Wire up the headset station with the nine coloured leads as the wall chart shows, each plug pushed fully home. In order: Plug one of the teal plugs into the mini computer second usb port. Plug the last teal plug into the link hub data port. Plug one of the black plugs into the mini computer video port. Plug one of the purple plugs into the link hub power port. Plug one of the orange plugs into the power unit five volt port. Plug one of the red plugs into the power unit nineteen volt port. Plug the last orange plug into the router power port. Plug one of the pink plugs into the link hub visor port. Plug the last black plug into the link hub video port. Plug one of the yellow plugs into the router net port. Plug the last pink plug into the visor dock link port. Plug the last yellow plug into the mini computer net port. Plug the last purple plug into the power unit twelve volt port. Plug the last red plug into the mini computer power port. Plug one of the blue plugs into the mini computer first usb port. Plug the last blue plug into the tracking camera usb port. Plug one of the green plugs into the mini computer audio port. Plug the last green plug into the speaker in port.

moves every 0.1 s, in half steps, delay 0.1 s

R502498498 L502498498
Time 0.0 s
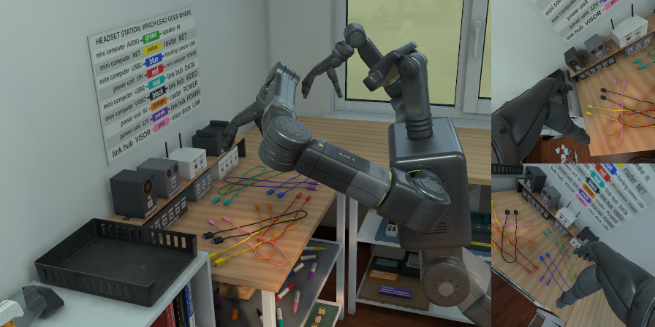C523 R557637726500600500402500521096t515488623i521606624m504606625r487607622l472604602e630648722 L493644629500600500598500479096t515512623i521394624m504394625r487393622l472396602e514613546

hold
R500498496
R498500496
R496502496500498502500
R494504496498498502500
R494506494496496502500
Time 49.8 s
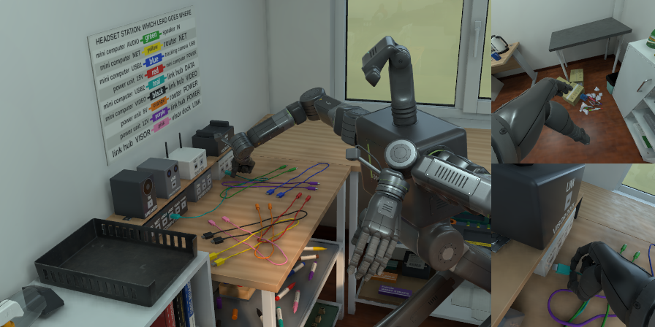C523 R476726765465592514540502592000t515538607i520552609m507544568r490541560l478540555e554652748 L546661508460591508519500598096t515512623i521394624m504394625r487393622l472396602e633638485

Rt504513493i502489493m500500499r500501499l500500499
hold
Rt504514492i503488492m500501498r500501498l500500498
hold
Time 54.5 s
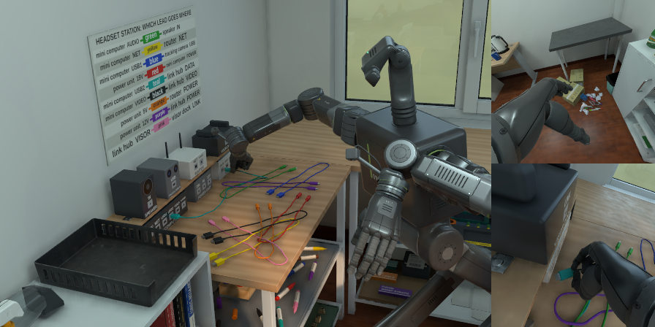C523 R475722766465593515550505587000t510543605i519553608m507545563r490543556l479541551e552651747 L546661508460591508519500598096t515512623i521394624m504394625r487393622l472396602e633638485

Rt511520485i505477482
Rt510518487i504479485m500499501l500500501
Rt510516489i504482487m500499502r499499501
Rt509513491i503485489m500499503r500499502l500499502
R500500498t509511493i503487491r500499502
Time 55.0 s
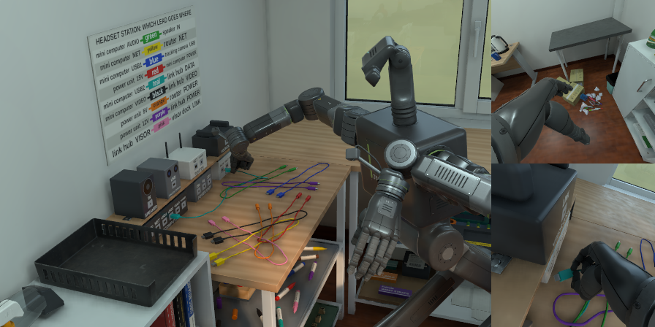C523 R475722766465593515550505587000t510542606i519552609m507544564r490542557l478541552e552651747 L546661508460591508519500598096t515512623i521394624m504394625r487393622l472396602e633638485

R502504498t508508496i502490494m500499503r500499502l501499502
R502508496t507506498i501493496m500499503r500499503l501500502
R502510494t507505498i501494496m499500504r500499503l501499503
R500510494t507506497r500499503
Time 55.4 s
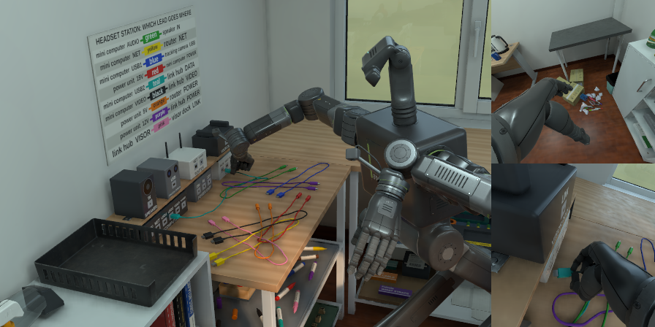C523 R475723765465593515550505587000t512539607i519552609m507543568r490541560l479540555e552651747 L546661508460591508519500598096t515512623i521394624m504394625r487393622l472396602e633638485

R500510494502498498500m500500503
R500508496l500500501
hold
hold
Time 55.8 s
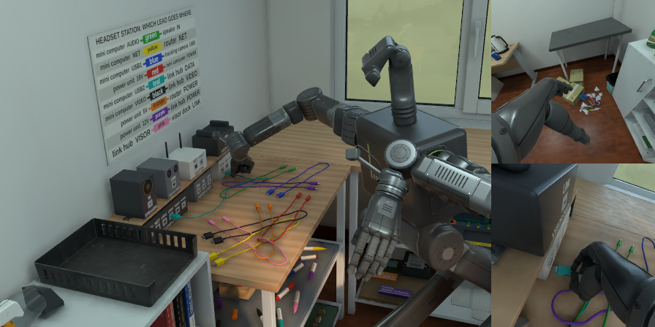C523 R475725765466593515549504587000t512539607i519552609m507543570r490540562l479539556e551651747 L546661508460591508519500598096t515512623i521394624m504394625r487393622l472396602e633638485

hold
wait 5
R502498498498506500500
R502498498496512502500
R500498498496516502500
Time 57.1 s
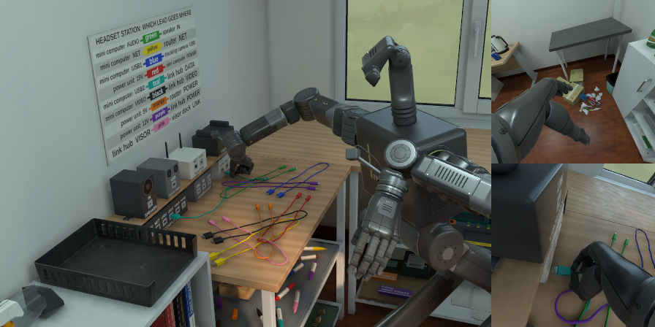C523 R476726765468593516561508579000t512539607i519552609m507543571r490540562l479539556e547651746 L546661508460591508519500598096t515512623i521394624m504394625r487393622l472396602e633638485

R502500500496516500500
R498498500498510502500
R496498500
hold
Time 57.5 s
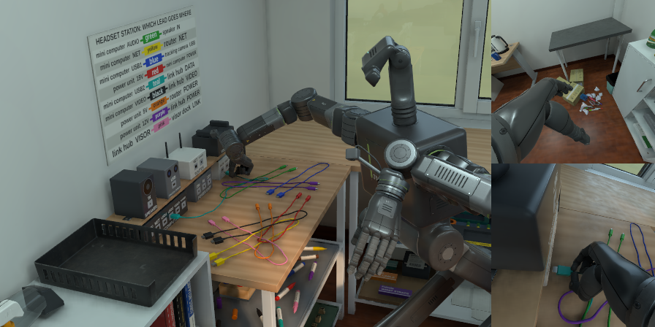C523 R475726765468593516567510574000t512539607i519552609m507543571r490540562l479539556e545651745 L546661508460591508519500598096t515512623i521394624m504394625r487393622l472396602e633638485

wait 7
R500496498
R500494498
R500492498
R502492498
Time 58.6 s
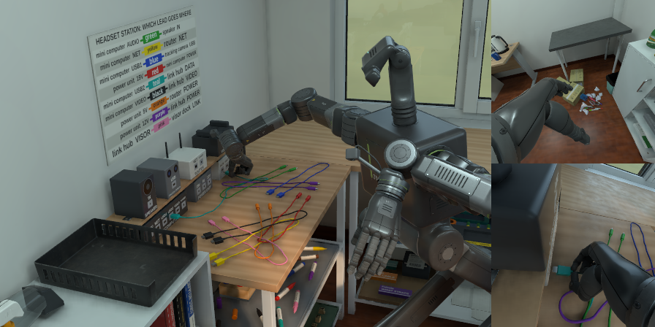C523 R475726765468593516567510574000t512539607i519552609m507543571r490540562l479539556e546651745 L546661508460591508519500598096t515512623i521394624m504394625r487393622l472396602e633638485

R500494498
R498496500
R496498500
hold
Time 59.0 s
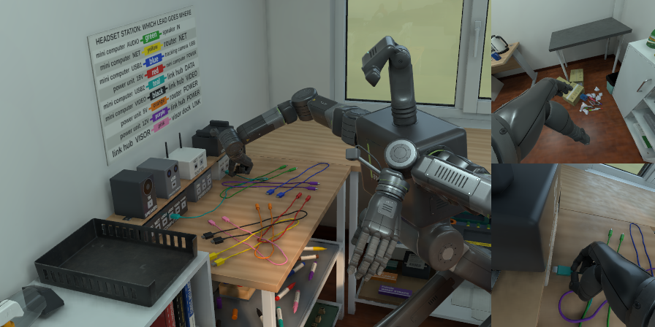C523 R475725765468593516567510574000t512539607i519552609m507543571r490540562l479539556e546651745 L546661508460591508519500598096t515512623i521394624m504394625r487393622l472396602e633638485

hold
hold
R502498498
R504500498
R506502498
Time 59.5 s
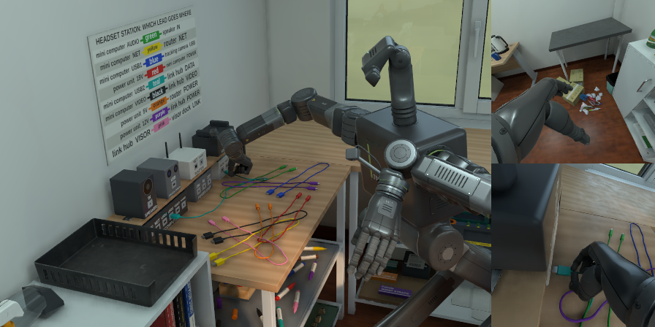C523 R475725765468593516567510574000t512539607i519552609m507543571r490540562l479539556e545651745 L546661508460591508519500598096t515512623i521394624m504394625r487393622l472396602e633638485

R504502500
hold
R498498500
R498498500
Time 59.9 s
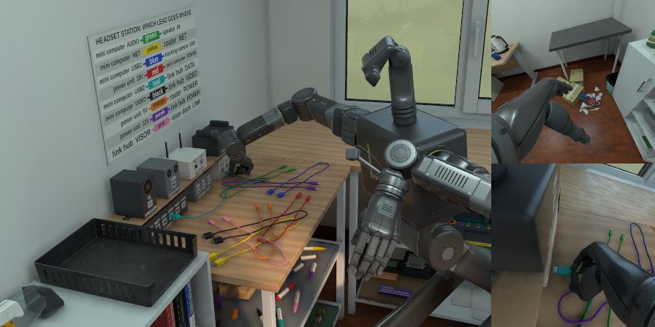C523 R476726765468593516567510574000t512539607i519552609m507543571r490540562l479539556e546651745 L546661508460591508519500598096t515512623i521394624m504394625r487393622l472396602e633638485

R498498500
hold
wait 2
R500494498
R498492498
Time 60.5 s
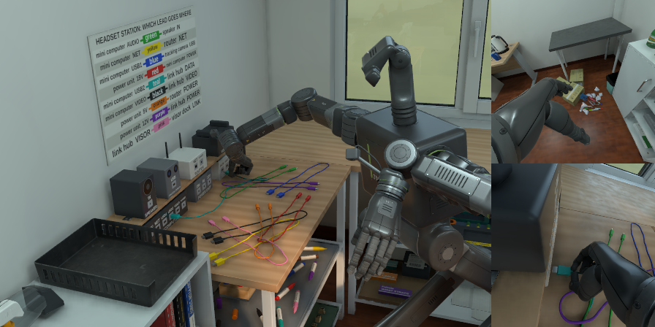C523 R475726765468593516567510574000t512539607i519552609m507543571r490540562l479539556e546651745 L546661508460591508519500598096t515512623i521394624m504394625r487393622l472396602e633638485

R498490498
R496492498
R496494500
R494496500
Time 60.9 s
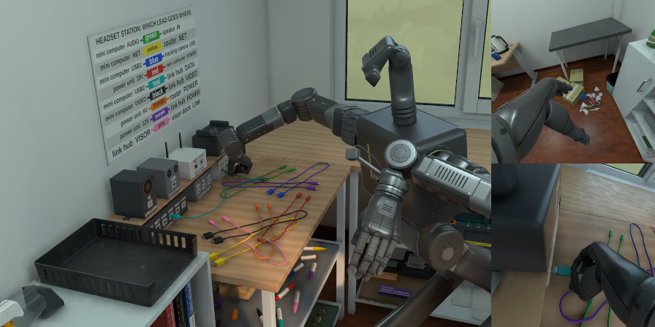C523 R475725765468593516567510574000t512539607i519552609m507543571r490540562l479539556e545651745 L546661508460591508519500598096t515512623i521394624m504394625r487393622l472396602e633638485

R494498502
R494498502
R494498502
R492496501m500500499
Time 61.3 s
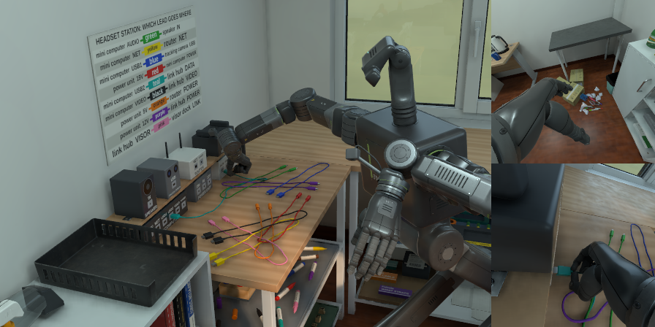C523 R474725766469594516567509574000t512539607i519552609m507543571r490540562l479539556e544651745 L546661508460591508519500598096t515512623i521394624m504394625r487393622l472396602e633638485

R490492501498500500500
R490488499498500502500
R490484499498500502500m500500501
R490482499498500504500r500500501
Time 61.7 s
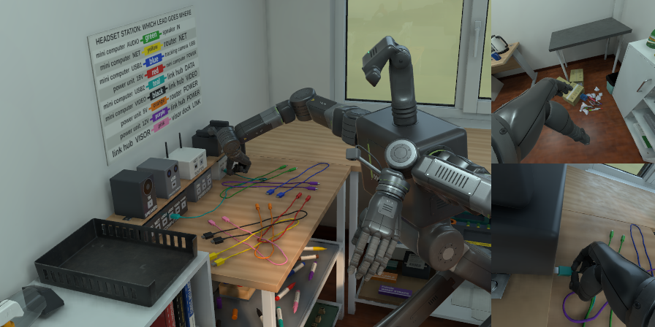C523 R474724766469594516567510573000t512539607i519553609m507543570r490540562l479539556e544651744 L546661508460591508519500598096t515512623i521394624m504394625r487393622l472396602e633638485

R490482499496500504500
R488484499498498504500
R488488499498498504500
Ri502492496
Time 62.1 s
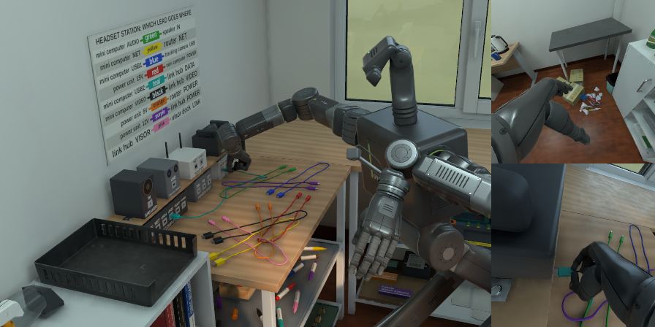C523 R474721766467593514567513573000t512539607i519553609m507543571r490540563l479540557e546651745 L547661508460591508519500598096t515512623i521394624m504394625r487393622l472396602e633638485

Rt506508496i502491495
hold
Rt506509495i500490494m500500499r500500499
hold
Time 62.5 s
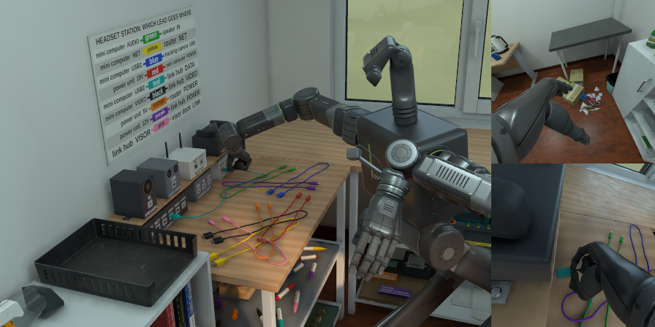C523 R474721766467593513567513573000t513540607i521553609m507543571r490540563l479540557e547651746 L547661508460591508519500598096t515512623i521394624m504394625r487393622l472396602e633638485

Rt505509495i499489494
Rt505510494i498488494
hold
R488498495t506511494i500487493l500500499
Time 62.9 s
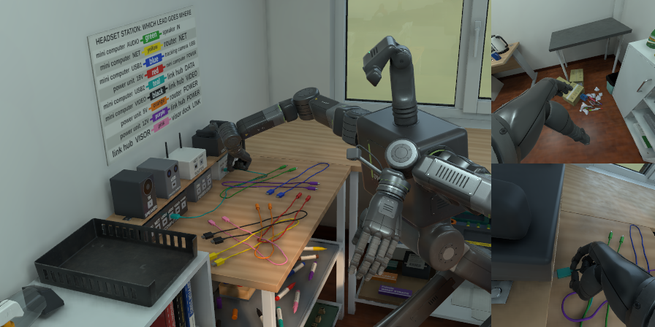C523 R474721766467593513567513573000t513541607i521553609m507543570r490540562l479540557e547651746 L547661508460591508519500598096t515512623i521394624m504394625r487393622l472396602e633638485

R494498496
R502498496500500500500t506512493i501486492m500500499r500501499
R508498497
R510496497t507514491i502486490
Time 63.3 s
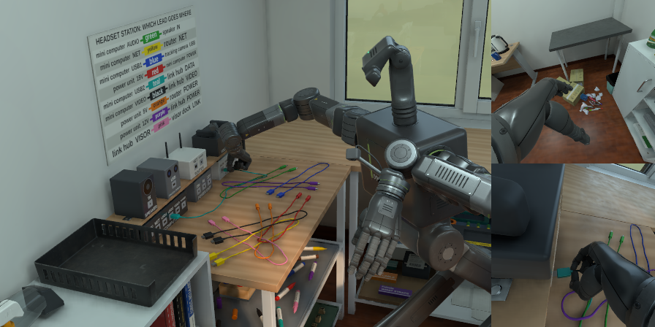C523 R474721766467593513567514573000t512540607i519552609m507543569r490541562l478540556e547651746 L546661508460591508519500598096t515512623i521394624m504394625r487393622l472396602e633638486

Ri503485490m500500499r500500499l501501499
Rt507515490i503485489
Rt507514491i503486490
hold
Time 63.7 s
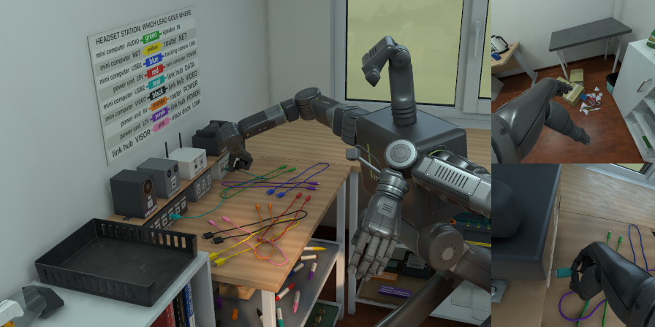C523 R475721766467593513567513573000t512540607i519552609m507543568r490541561l479540555e548651746 L546661508460591508519500598096t515512623i521394624m504394625r487393622l472396602e633638485

hold
Rt507516490i503485489m500501499r500500499
R500502498498500500500
R500504496t508517489i504484488
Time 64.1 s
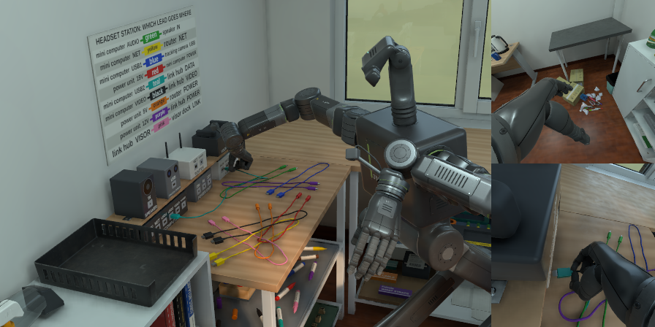C523 R475721766467593513567514573000t512540607i519552609m507544568r490541560l479540555e548651746 L546661508460591508519500598096t515512623i521394624m504394625r487393622l472396602e633638485

R500506494496500500500
R500506494t507515490i503485489
R502506496496498500500t507515491i503486490
R502506496
